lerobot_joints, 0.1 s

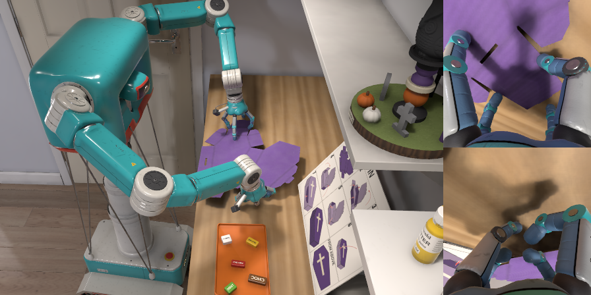R joints 62 45 -70 79 82 -56 -61, 555 -184 15, 18 32 -93, -26 93 27, 6, tips 0 0 123, 19 0 91, 0 20 90, -19 0 91. L joints 85 48 -104 105 75 -54 73, 456 177 27, 16 -5 -99, -98 11 -17, 68, tips 0 41 122, 76 0 121, 0 -40 121, -76 0 121. Torso joints 488. Base. Camera 558 -1050 998, -10 74 -66, 99 14 1
{"right_j1.pos": 61.6, "right_j2.pos": 44.7, "right_j3.pos": -70.3, "right_j4.pos": 78.6, "right_j5.pos": 82.3, "right_j6.pos": -56.3, "right_j7.pos": -60.8, "right_grip.pos": 5, "right_thumb_x.pos": 0.0, "right_thumb_y.pos": -0.2, "right_thumb_z.pos": 123.1, "right_index_x.pos": 19.5, "right_index_y.pos": 0.0, "right_index_z.pos": 90.8, "right_middle_x.pos": 0.0, "right_middle_y.pos": 19.7, "right_middle_z.pos": 90.5, "right_ring_x.pos": -19.2, "right_ring_y.pos": 0.0, "right_ring_z.pos": 91.2, "left_j1.pos": 85.4, "left_j2.pos": 47.7, "left_j3.pos": -104.0, "left_j4.pos": 104.6, "left_j5.pos": 75.5, "left_j6.pos": -53.8, "left_j7.pos": 73.2, "left_grip.pos": 54, "left_thumb_x.pos": 0.0, "left_thumb_y.pos": 41.0, "left_thumb_z.pos": 121.9, "left_index_x.pos": 75.6, "left_index_y.pos": 0.0, "left_index_z.pos": 121.2, "left_middle_x.pos": 0.0, "left_middle_y.pos": -40.0, "left_middle_z.pos": 121.0, "left_ring_x.pos": -75.9, "left_ring_y.pos": 0.0, "left_ring_z.pos": 121.3, "t1.pos": 487.9, "forward.pos": 0.0, "left.pos": 0.0, "turn_left.pos": 0.0}

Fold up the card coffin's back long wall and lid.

{"right_j1.pos": 62.6, "right_j2.pos": 41.4, "right_j3.pos": -70.6, "right_j4.pos": 76.0, "right_j5.pos": 81.4, "right_j6.pos": -56.4, "right_j7.pos": -59.9, "right_grip.pos": 5, "right_thumb_x.pos": 0.0, "right_thumb_y.pos": 0.3, "right_thumb_z.pos": 123.5, "right_index_x.pos": 19.3, "right_index_y.pos": 0.0, "right_index_z.pos": 91.1, "right_middle_x.pos": 0.0, "right_middle_y.pos": 19.2, "right_middle_z.pos": 91.3, "right_ring_x.pos": -18.5, "right_ring_y.pos": 0.0, "right_ring_z.pos": 91.6, "left_j1.pos": 85.3, "left_j2.pos": 47.8, "left_j3.pos": -104.0, "left_j4.pos": 104.7, "left_j5.pos": 75.2, "left_j6.pos": -53.8, "left_j7.pos": 73.4, "left_grip.pos": 42, "left_thumb_x.pos": 0.0, "left_thumb_y.pos": 23.7, "left_thumb_z.pos": 118.5, "left_index_x.pos": 75.9, "left_index_y.pos": 0.0, "left_index_z.pos": 121.5, "left_middle_x.pos": 0.0, "left_middle_y.pos": -15.9, "left_middle_z.pos": 112.8, "left_ring_x.pos": -76.1, "left_ring_y.pos": 0.0, "left_ring_z.pos": 121.1, "t1.pos": 487.9, "forward.pos": 0.0, "left.pos": 0.0, "turn_left.pos": 0.0}
